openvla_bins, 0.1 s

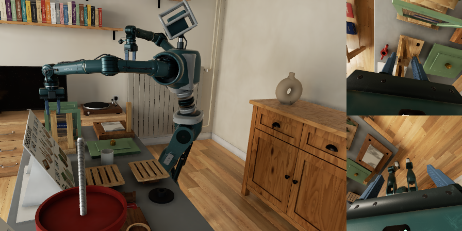R -291 -362 1857, -6 96 27, 24 -25 94, 110. L -606 -19 1378, -5 96 27, 92 -6 40, 40. Base. Camera 593, 6 -96 -27

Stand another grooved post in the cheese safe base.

128 128 128 128 128 128 255 128 134 130 128 128 128 92 128 128 128
